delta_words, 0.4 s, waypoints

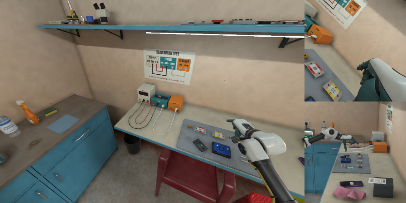R 450 512 454, 8 89 45, 5 -45 89, 72, tips 15 -12 123, 15 106 124, 6 44 74, -10 40 66, -21 39 60. Base. Camera 653, 0 56 83, 100 0 0

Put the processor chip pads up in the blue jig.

R left 21 down 29 near 18 tipnear 18 cw 16 tipleft 7t500500500i500500500m500500500r500500500l500500500 B500500500
